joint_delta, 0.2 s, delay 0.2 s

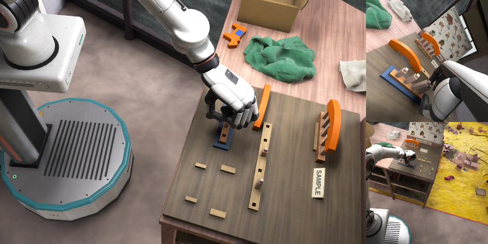R joints 14 24 107 -72 19 52, 692 -227 68, -1 -32 -95, 96 -27 8, 13, tips 24 42 154, 25 91 157, 9 62 106, -14 57 93, -30 55 84. Torso joints 532. Base. Camera 554 -720 838, 1 54 -84, 100 6 5

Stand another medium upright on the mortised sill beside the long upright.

R485500500497512508499t500501500i500499500m500500500r500500499l500500500 B500500500
